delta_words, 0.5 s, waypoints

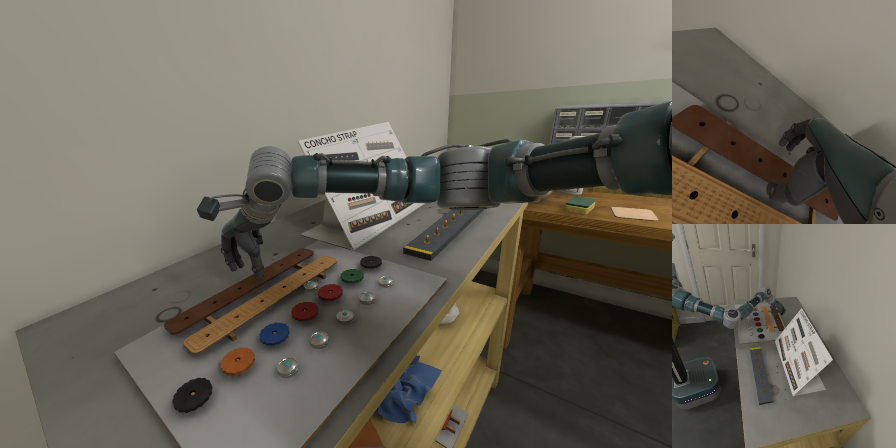R -205 297 539, -1 100 1, -76 -1 65, 56, tips 15 12 125, 24 82 125, 6 82 125, -10 40 66, -22 39 60. Base. Camera 352, -3 37 93, 100 9 0

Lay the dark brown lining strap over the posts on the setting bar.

R right 3 down 35 away 3 tipaway 0 open 1t500500500i500499500m500500500r500500500l501500500 B500500500
